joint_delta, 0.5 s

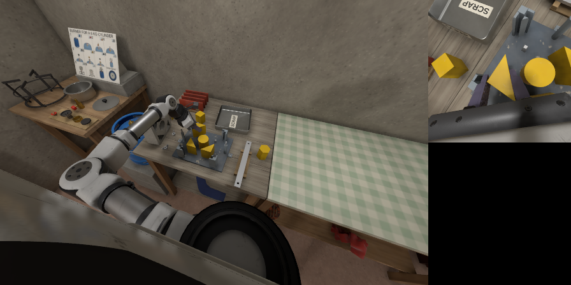R joints -89 85 94 93 71 63 49, 727 279 881, 37 -39 -85, -73 -69 0, 37. Torso joints 647. Base. Camera 242 24 1431, 59 20 -79, 32 -95 0

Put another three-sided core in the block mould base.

R497494505501504493499463 B500500500
